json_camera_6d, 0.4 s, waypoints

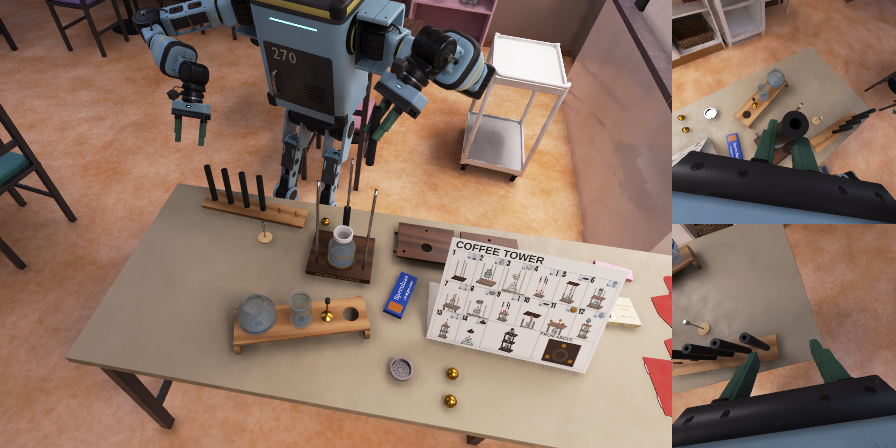R -480 -274 1262, -15 96 23, -98 -18 10, 70. L 85 -207 864, -57 76 30, -56 -63 53, 20. Base. Camera 993, 5 -67 -74
{"right": {"position": [-0.480, -0.274, 1.262], "rotation": [-0.138, 0.206, -0.969, -0.979, -0.180, 0.101], "gripper": 0.070}, "left": {"position": [0.085, -0.207, 0.864], "rotation": [-0.595, -0.137, -0.792, -0.563, -0.632, 0.532], "gripper": 0.020}, "base": [0.000, 0.000, 0.000]}

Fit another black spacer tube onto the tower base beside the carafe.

{"right": {"position": [-0.480, -0.274, 1.262], "rotation": [-0.138, 0.205, -0.969, -0.978, -0.181, 0.101], "gripper": 0.070}, "left": {"position": [0.104, -0.162, 0.858], "rotation": [-0.587, -0.129, -0.799, -0.577, -0.625, 0.525], "gripper": 0.010}, "base": [0.000, 0.000, 0.000]}
